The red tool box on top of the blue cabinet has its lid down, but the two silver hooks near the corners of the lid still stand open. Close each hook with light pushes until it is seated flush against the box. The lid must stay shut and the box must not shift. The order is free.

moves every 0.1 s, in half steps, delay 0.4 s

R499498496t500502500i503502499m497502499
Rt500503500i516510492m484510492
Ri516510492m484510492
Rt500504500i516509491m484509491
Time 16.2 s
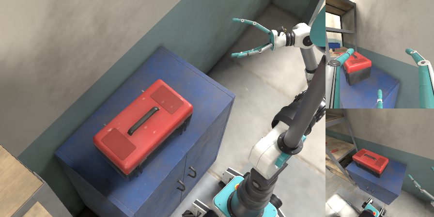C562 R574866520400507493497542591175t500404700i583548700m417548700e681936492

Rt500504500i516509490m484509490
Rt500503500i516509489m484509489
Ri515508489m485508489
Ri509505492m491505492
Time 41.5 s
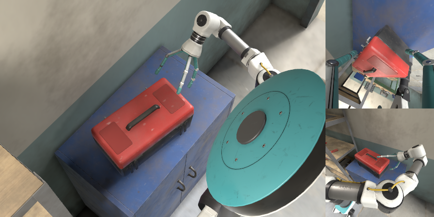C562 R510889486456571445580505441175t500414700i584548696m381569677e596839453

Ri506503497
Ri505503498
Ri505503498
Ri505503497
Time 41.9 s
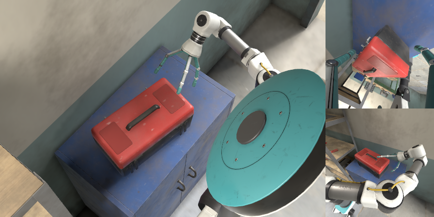C562 R510889486456571445580505441175t500410699i602559687m381569677e596839453

Ri506503496
R501502497i506503496
R505526497i505503497
R509556499500502500500i504503497
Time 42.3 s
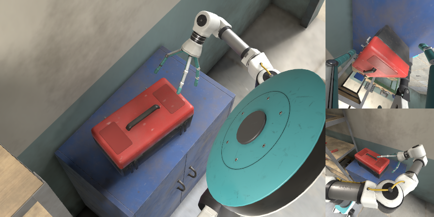C562 R510889486456571445580505441175t500410699i610564683m381569677e596839453

R511580498i503502498
R512594499500504500500
R507596495
R503596493
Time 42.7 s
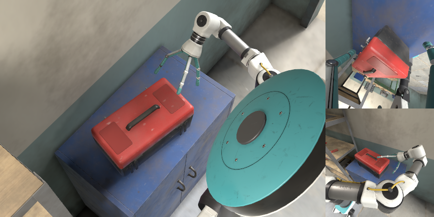C562 R510891486456571445581505441175t500410699i617568679m381569677e596839453

R494586487
R489574483e488518501
R483552478e489512502
R481532476501500502500e492506503
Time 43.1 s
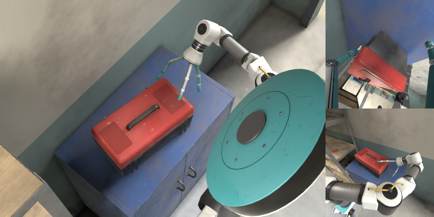C562 R511905487455570445580504440175t500410699i620569677m381569677e597842453

R485510481505498504500
R492498488508496504500
R499488496512494507500
R502482499516492509500
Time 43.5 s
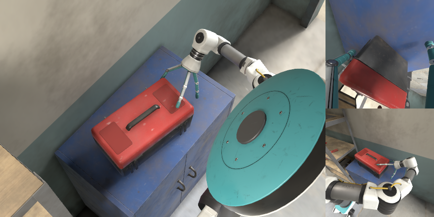C562 R510917485455570445579504439175t500410699i620569677m381569677e596845453

R503482501520488511500
R501480502522484514500
R502484503522480514500t500499500
R501486504520478515500m502501502
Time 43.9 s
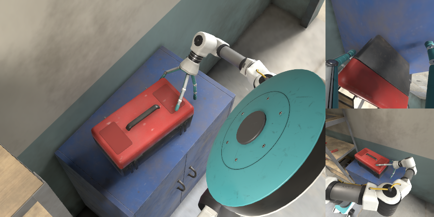C562 R508918484454571447581509441175t500410699i620569677m381569677e597845453

R497488502517478515500t500498500m505501504
R496488501516480513500m508501506
R493488497515482512500t500497500m513500509
R491490497514482510500t500496499m515501509
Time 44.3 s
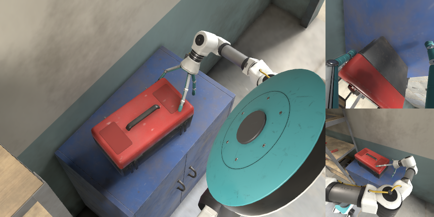C562 R509916485454574451584519449175t500411700i620569677m378569675e599844452

R489492495511482509500
R489494495511482509500
R489498495508484509500
R491498494508486509500
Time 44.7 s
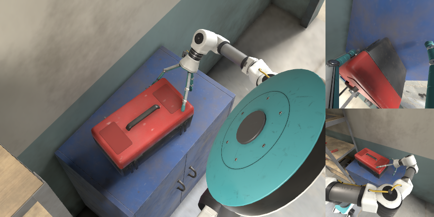C562 R508914486454574451587527458175t500411700i620569677m376569675e598844452

hold
hold
R499502496
hold
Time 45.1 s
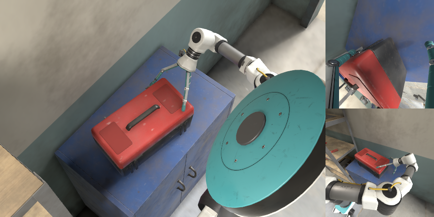C562 R506913485455574450589530465175t500410700i620569677m378568676e596844453

hold
R506472501
R513440505
R516400502
R512380489506498501500t500503500m494498496
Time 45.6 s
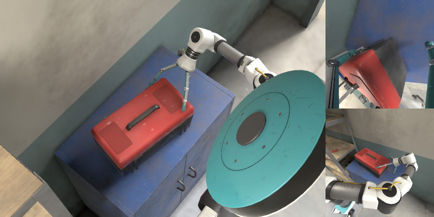C562 R505912485455574450589531466175t500410700i620569677m378568676e595844453

R492388467509502489500m490498494
R485422464507504486500
hold
R494484487503502493500m500501500
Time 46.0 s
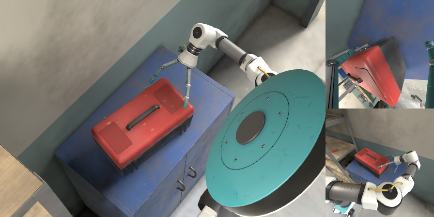C562 R507904486455574450589533468175t500407699i620569677m390570683e597842453

hold
hold
hold
R481480472508506487500
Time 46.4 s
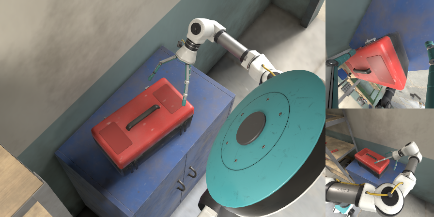C562 R505892482459578454590529468175t500411699i620569677m380568677e599838452

R461464449514510474500
R440448427520516462500
R432444418522518458500
R429446417524520457500
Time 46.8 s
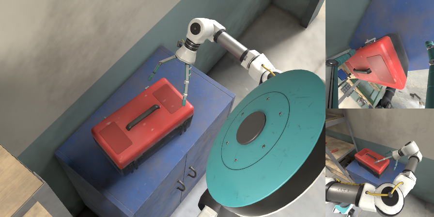C562 R506892482459579454591528468175t500411699i620569677m380569677e599838452

R429450417524520457500
R428456419525520459500
R426460420528522459500e400450520
R426466420529522461500
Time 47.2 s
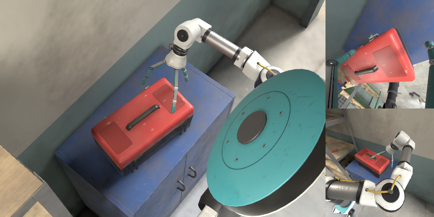C562 R498886473472589465592515463175t500411699i620569677m380569677e596835453

R424472421530522463500
R423480422530522463500
R422488425531522464500
R421496426534522465500e352446485
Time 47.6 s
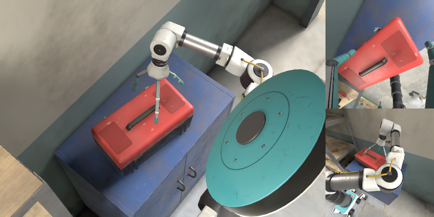C562 R488881462489597480589500454175t500411699i620569677m380569677e583829457

R418502425535522466500e347436471
R416510426536522468500e340424454
R414516428536522468500e336420437
R414524430537520470500e333430422
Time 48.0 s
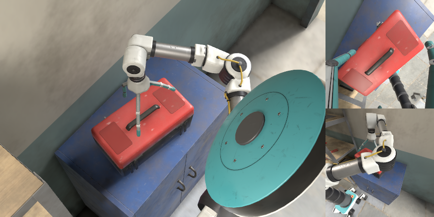C562 R478878452508600496582491443175t500411699i620569677m380569677e562821458

R413530433540520470500e328454411
R412536434541520472500e328470397
R411540437542520474500e329494387
R410546438544518475500e332518377
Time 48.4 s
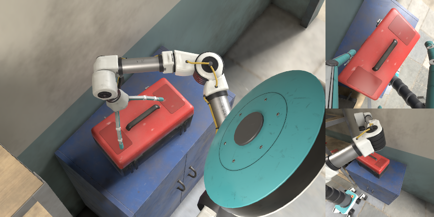C562 R466880442526596512573489432175t500411699i620569677m380569677e537810452

R411548440542516476500e341544373
R421544445537512480500
R437536453530510484500
R458524466522506490500
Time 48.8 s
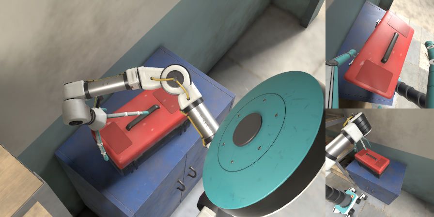C562 R453885434543586528564494423175t500411699i620569677m380569677e510803436

R475516481515504494500
R488506489
hold
hold
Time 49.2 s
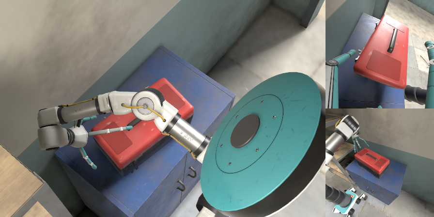C562 R442891426554574540558502418175t500411699i620569677m380569677e488810418

hold
hold
hold
R498522497500504500500
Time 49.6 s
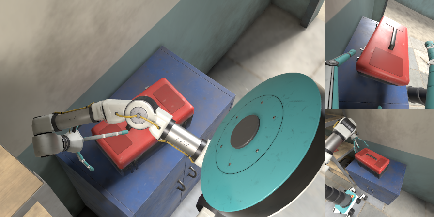C562 R440892425556571543557505418175t500411699i620569677m380569677e483814412

R496546498499506498500
R498568497
R501572497
R506556491
R509534484
R511516473
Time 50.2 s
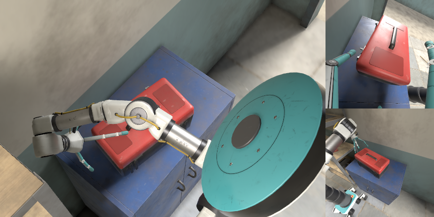C562 R440895425557571542555505417175t500411699i620569677m380569677e482816411

R508504466
R508500458
R508498458
R508498458t500504502
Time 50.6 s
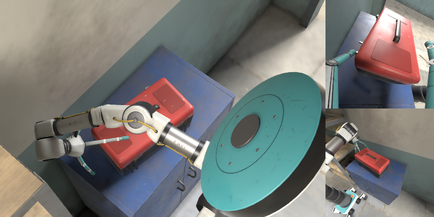C562 R440904424558570541554504416175t500411699i620569677m380569677e481822411

R509496463t500509503
R506496469t500513505
R503496479t500516505
R495492489t500515504
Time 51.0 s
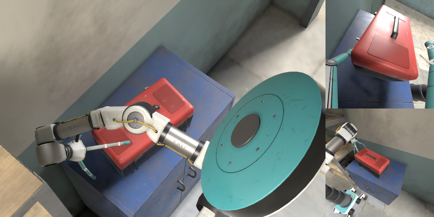C562 R441905420558571541554505416175t500406698i620569677m380569677e481822411

R487488495t500511502
R486488497t500504499
R491490497t500495496
Rt500490496
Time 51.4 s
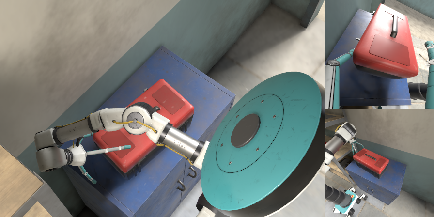C562 R442905416557571542554505416175t500412701i620569677m380569677e480821410

Rt500489497
Rt500495500
Rt500499501
hold
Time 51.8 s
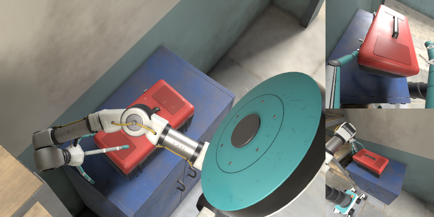C562 R440904415558571541554505416175t500419701i620569677m380569677e479822408

Rt500501501
R502498499
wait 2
R507534503500502500500
R512568507
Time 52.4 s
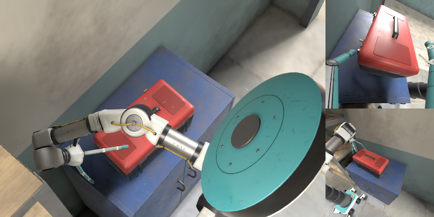C562 R440904416558571541554505416175t500410700i620569677m380569677e479822408

R517586510
R520576511
R521552513
R522530511501500502500
R517512510503502505500
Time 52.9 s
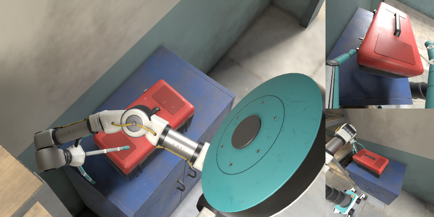C562 R441909416558571541554505416175t500410700i620569677m380569677e479824409

R511498505506504508500
R503488498508506512500
R499482496510510515500t500501500
R497482495514514517500t500501499
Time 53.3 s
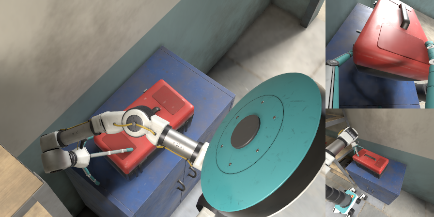C562 R444918419558571541554505416175t500410700i620569677m380569677e480829411

R495484496515518519500
R492486496518520519500
R492488498518522519500t500499500i498500501
R493490500517522518500t500497500i496501501
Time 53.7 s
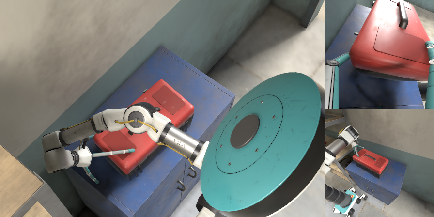C562 R444917419555572542551511415175t500411700i620569677m380569677e482827414

R497490502513520515500t500497501i494502502
R499490506512518514500i489503506
R500490507512518511500t500496500i484503509
R503492508511516509500i487505507
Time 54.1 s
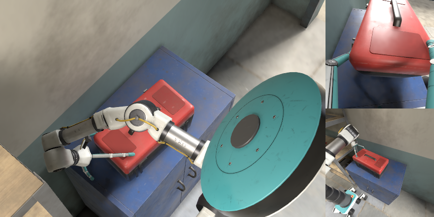C562 R443915419552574543541522411175t500412699i624569674m380569677e482825414

R503496508510516508500
R503498508508514509500
R505500507507514507500
R503500505
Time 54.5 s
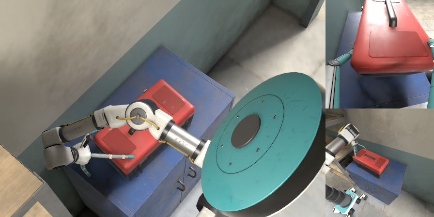C562 R443914420552575541532528409175t500410701i623570673m380569677e483823415

hold
Rt500500498i493496507
Rt500496497i494495507
Rt500496496
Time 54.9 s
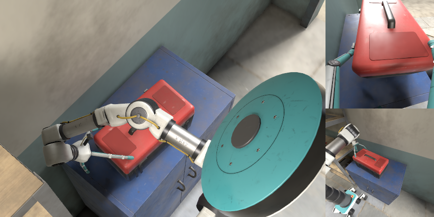C562 R443913422553575540527530408175t500409700i623571673m380569677e483823415

Rt500497497i491496508
R502496499t500500499i486498511
R495472493t500504502i481499512
R491438487
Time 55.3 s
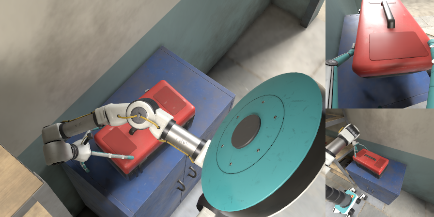C562 R443913422554575539525531408175t500409699i625569673m380569677e483823416

R496404483
R503384483t500500501i506500496e517426496
R509404489
Ri511501493
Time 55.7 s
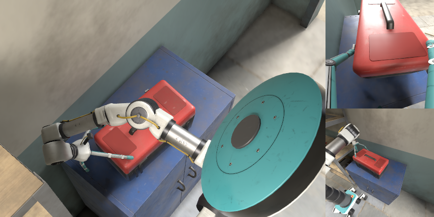C562 R443911422554574539524531408175t500409698i619569677m380569677e483823416

Ri502501498
hold
hold
R516484520491492511500
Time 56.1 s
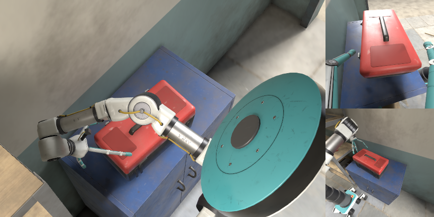C562 R443896420553575540523533408175t500410699i619568677m380569677e486813415

R530470545481486522500
R546460571474478532500
R555458581472476536500
R556460583473474538500
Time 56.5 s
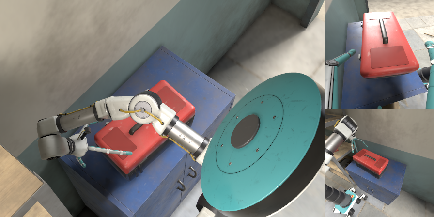C562 R443894420553575540523533408175t500410699i620569677m380569677e486811415

R556462583473472538500
R555462581474472537500
R555464581474472537500
R555464584475472539500
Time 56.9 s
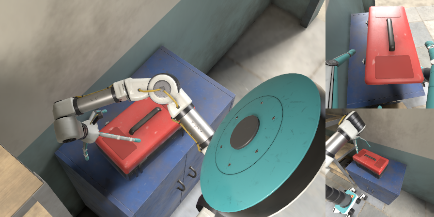C562 R448890430536587534529525407175t500410699i620569677m380569677e501804429

R557466587475472539500
R559464593477472540500
R561464596479472541500e680552537
R563466603480474542500e674558524
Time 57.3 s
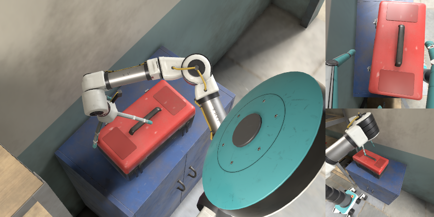C562 R455886443513596525538518409175t500410699i620569677m380569677e527801445

R564466604483474543500
R566466608483472543500
R567468609485472542500
R565470610483472543500
